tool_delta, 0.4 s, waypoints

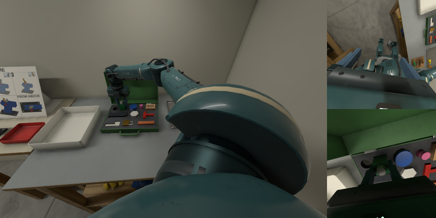R -255 452 570, -1 100 0, 100 1 3, 37. L -327 -44 -92, 0 100 0, 50 0 87, 110. Base. Head -60 41. Camera 519, 0 65 76, 100 0 0

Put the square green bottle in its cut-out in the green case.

R500500510500500500495 L500500500 B500500500
